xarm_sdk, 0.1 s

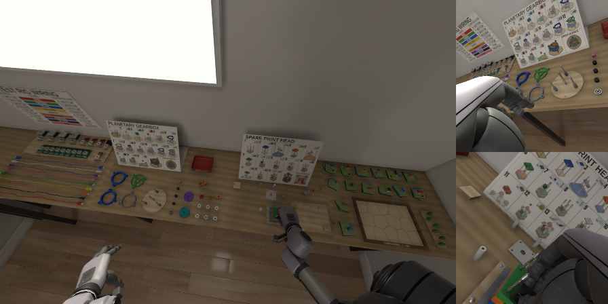R 238 -338 82, 7 -8 -100, 88 -47 9, 5, tips 15 36 124, 21 58 125, 5 56 125, -12 43 56, -28 40 51. L 369 320 271, 0 0 -100, -100 0 0, 96, tips 15 12 123, 26 -105 124, 5 -106 125, -16 -106 122, -40 -102 103. Base. Head -28 58. Camera 221 -32 961, 47 -25 -85, -47 -88 0
right.set_servo_cartesian([237.8, -338.3, 82.4, 174.6, 2.0, 61.4])
right.set_gripper_position(47)
right.move_thumb(15.1, 36.4, 124.0)
right.move_index(21.4, 57.7, 125.1)
right.move_middle(5.0, 55.7, 125.4)
right.move_ring(-11.8, 43.0, 55.9)
right.move_little(-27.7, 39.9, 50.6)
left.set_servo_cartesian([369.3, 319.8, 271.2, -180.0, 0.0, -90.0])
left.set_gripper_position(850)
left.move_thumb(15.0, 12.0, 123.1)
left.move_index(25.9, -105.4, 124.4)
left.move_middle(5.0, -106.2, 125.3)
left.move_ring(-16.1, -106.3, 121.7)
left.move_little(-39.7, -102.0, 103.2)
base.move(0.0, 0.0, 0.0)
head.move(-28.0, 58.0)

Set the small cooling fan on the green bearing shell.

right.set_servo_cartesian([238.5, -339.4, 81.3, 177.7, 0.6, 61.5])
right.set_gripper_position(0)
right.move_thumb(16.0, 49.0, 119.8)
right.move_index(21.4, 51.8, 123.1)
right.move_middle(5.0, 50.3, 123.0)
right.move_ring(-11.7, 43.1, 55.9)
right.move_little(-27.5, 40.0, 50.5)
left.set_servo_cartesian([369.3, 319.6, 270.9, -180.0, 0.0, -90.0])
